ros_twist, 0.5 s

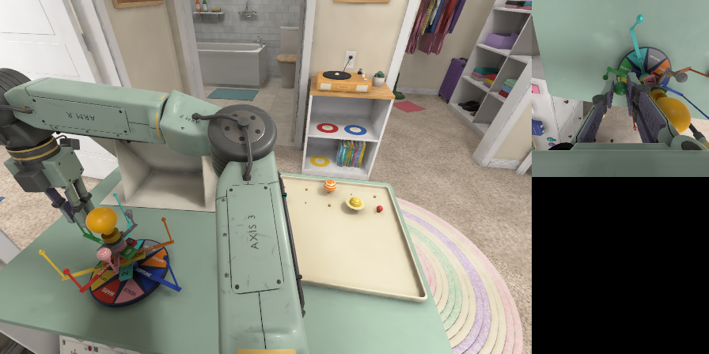R 626 356 162, 0 0 -100, -6 -100 0, 20. Base. Camera 241 -7 532, 79 -6 -61, -7 -100 0

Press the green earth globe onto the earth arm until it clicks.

twist: {linear: {x: -0.001, y: 0.000, z: 0.024}, angular: {x: -0.01, y: 0.01, z: 0.00}}
gripper: {position: 0.031}
cmd_vel: {linear: {x: 0.000, y: 0.000}, angular: {z: 0.000}}
